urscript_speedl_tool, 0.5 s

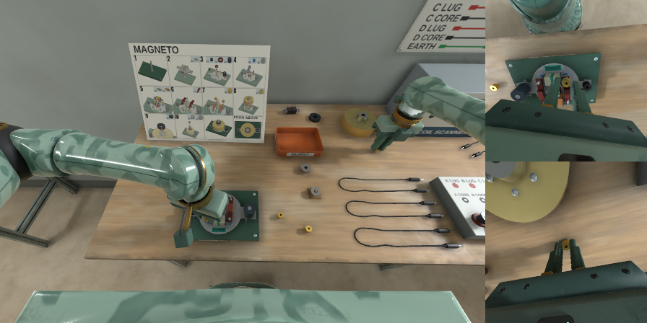R 463 517 422, 0 100 0, 100 0 -2, 15. L -89 467 164, 0 100 1, -95 0 32, 23. Base. Head 0 55. Camera 538, 0 82 57, 100 0 0

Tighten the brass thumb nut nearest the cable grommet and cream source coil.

speedl(in_tool([0.000, 0.000, 0.000, 0.00, 0.00, 0.00]), a=5) # right
rq_move(255) # right
speedl(in_tool([-0.001, 0.001, 0.002, 0.00, -0.01, -1.09]), a=5) # left
rq_move(255) # left
set_base([0.000, 0.000, 0.000])
set_head([0.00, 0.00])
